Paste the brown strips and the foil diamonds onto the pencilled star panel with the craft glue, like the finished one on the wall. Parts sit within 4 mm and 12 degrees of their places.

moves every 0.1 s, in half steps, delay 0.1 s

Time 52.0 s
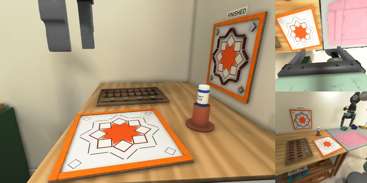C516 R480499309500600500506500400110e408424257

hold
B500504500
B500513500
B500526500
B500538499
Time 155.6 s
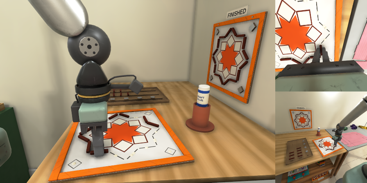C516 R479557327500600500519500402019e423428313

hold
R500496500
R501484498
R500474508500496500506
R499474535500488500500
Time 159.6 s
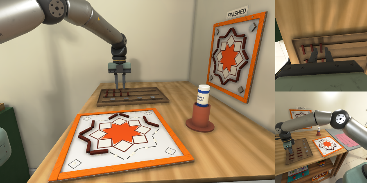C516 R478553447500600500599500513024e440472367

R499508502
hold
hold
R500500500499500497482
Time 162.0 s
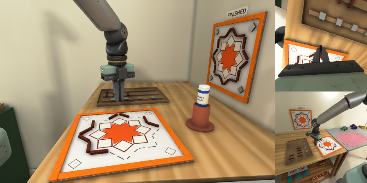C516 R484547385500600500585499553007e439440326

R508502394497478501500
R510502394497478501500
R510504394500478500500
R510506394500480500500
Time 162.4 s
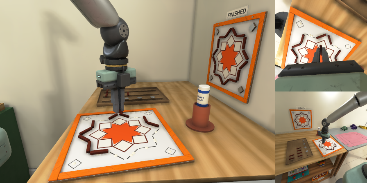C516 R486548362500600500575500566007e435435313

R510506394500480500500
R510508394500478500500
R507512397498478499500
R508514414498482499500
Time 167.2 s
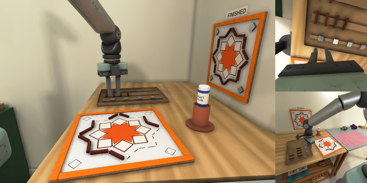C516 R475547408500600500591500540024e438444338

R484506604500522500500
R484508604500522500500
R486510598503518499500
R487512580503514499500
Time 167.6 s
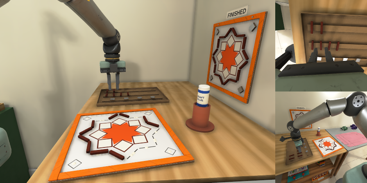C516 R471549431500600499597501525024e438456355

R490512558500510500500
R495512536500506500500
R498510518
R500506506
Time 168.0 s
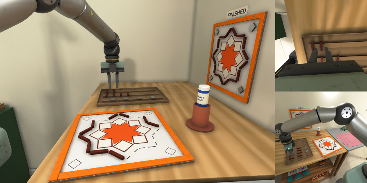C516 R469551445500600499599500517024e437465365

hold
hold
R500498500500502500500
hold
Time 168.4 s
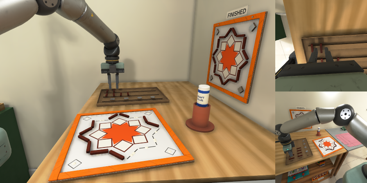C516 R469552446500600500599500517024e437466366

R500500500
hold
hold
R500512500
R499524502
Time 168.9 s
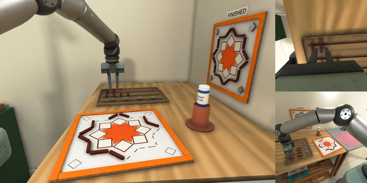C516 R469552446500600500599500516024e437466366

R499520502
R499508502
hold
hold
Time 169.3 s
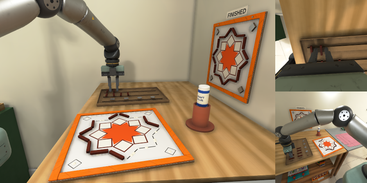C516 R469556446500600500599500516024e438467367

R500500500500500500482
hold
hold
hold
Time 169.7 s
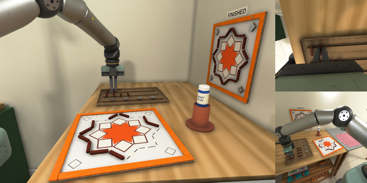C516 R469556446500600500599500516007e438468367

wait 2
R500488500
R502476494
R508474469500504500500
R514478442500510500500
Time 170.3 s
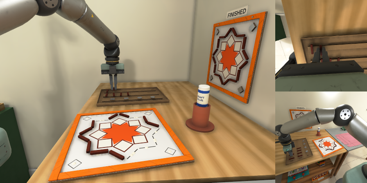C516 R469552445500600500599500515007e437466366

R520482416502514501500
R522486402500516500500
R526490397500518500500
R524492398500520500500
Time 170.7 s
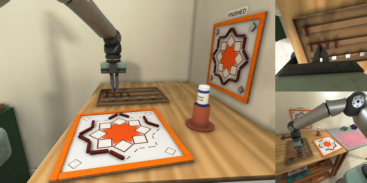C516 R474549426500600500600500504007e438454353

R525494395500520500500
R524496397500518500500
R526498397497518501500
R524498397497520501500
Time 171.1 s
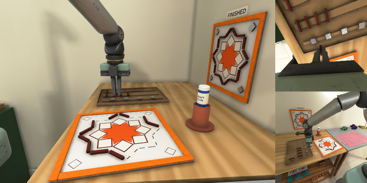C516 R480548403501600501599499490007e436443339

R524498397500520500500
R524500397500518500500
R526502397499518502500
R524502397500520500500
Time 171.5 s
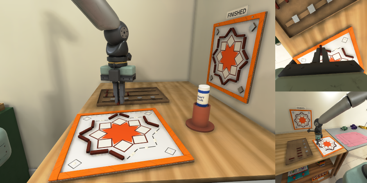C516 R485548380500600501597500475007e434437328

R524502397498520499500
R524504397498520499500
R526506397500518500500
R524506397500518500500
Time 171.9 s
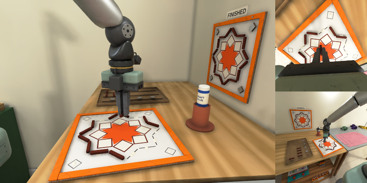C516 R491549357501600500592499461007e432434318

R524510397499520502500
R523512400499518502500
R521514414500514500500
R516514436500512500500
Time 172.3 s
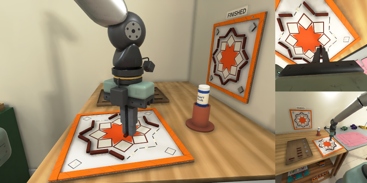C516 R496551334500600500586500448007e432433310

R510514461498508499500
R505510478
R500506492
hold
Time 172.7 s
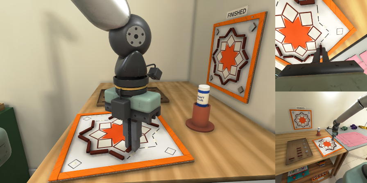C516 R498553326500600500583500444007e434433307

hold
hold
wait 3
R500510500500502500500
R500520500
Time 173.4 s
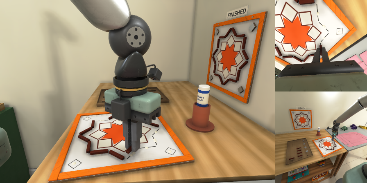C516 R498554326500600500583500444007e434433307

R500520500
R502512501
R500506500
hold
